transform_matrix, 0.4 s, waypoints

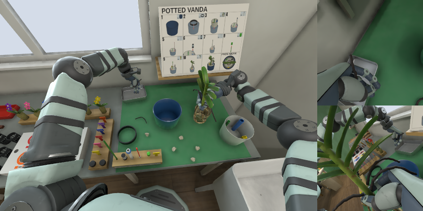R 469 -66 1046, -96 20 -19, 25 92 -31, 0, tips 10 34 104, 15 39 104, 5 38 53, -9 37 47. L 599 276 918, -49 -19 -85, -87 1 50, 0, tips 13 -44 101, 22 -41 102, 4 -37 100, -8 -35 51. Base. Head 15 51. Camera 130 19 1446, 60 16 -78, 25 -97 0
right matrix: -0.112 0.254 -0.961 0.469 0.348 0.916 0.201 -0.066 0.931 -0.311 -0.191 1.046; gripper: 0.000; thumb: 0.010 0.034 0.104; index: 0.015 0.039 0.104; middle: 0.005 0.038 0.053; ring: -0.009 0.037 0.047
left matrix: 0.085 -0.865 -0.494 0.599 -0.981 0.014 -0.193 0.276 0.174 0.501 -0.848 0.918; gripper: 0.000; thumb: 0.013 -0.044 0.101; index: 0.022 -0.041 0.102; middle: 0.004 -0.037 0.100; ring: -0.008 -0.035 0.051
base: 0.000 0.000 0.000
head: 0.255 0.895

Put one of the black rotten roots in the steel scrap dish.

right matrix: -0.112 0.254 -0.961 0.469 0.347 0.916 0.201 -0.066 0.931 -0.311 -0.191 1.046; thumb: 0.020 0.053 0.096; index: 0.019 0.022 0.094; ring: -0.009 0.036 0.047
left matrix: 0.076 -0.950 -0.303 0.633 -0.997 -0.064 -0.049 0.334 0.027 0.306 -0.952 0.863; thumb: 0.009 -0.038 0.104; index: 0.024 -0.040 0.102; middle: 0.003 -0.041 0.102
